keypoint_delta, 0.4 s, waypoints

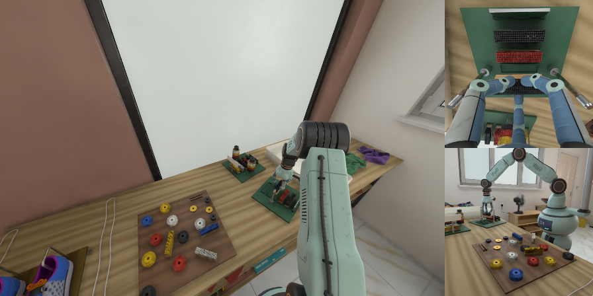R 340 682 577, 2 100 -1, -96 2 -27, 20, tips 0 -16 145, 13 5 144, -21 12 147. Base. Camera 780, 0 58 81, 100 0 0

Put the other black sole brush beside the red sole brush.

R492534499506497489534501499t500505498i494501498m511492495 B500500500
